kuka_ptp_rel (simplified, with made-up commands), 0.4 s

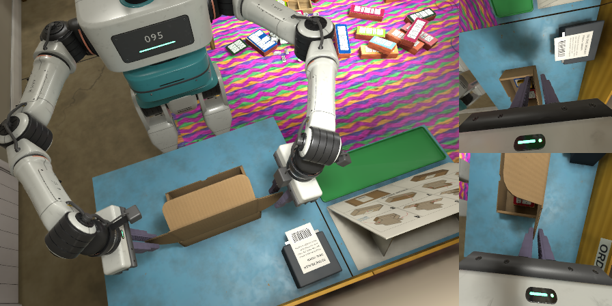R joints 94 21 -83 47 -80 95 -64, 610 -160 180, -4 23 -97, 100 3 -4, 13. L joints 97 26 -91 53 -73 90 -61, 601 175 180, -3 -25 -97, 100 1 -3, 29. Torso joints 340. Base. Camera 811 48 917, -45 6 -89, 30 95 -9

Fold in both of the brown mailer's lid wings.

R: PTP_REL {A1 0.00, A2 0.03, A3 0.01, A4 0.11, A5 0.00, A6 -0.02, A7 0.07}
R: GRIP(7.8)
L: GRIP(20.7)
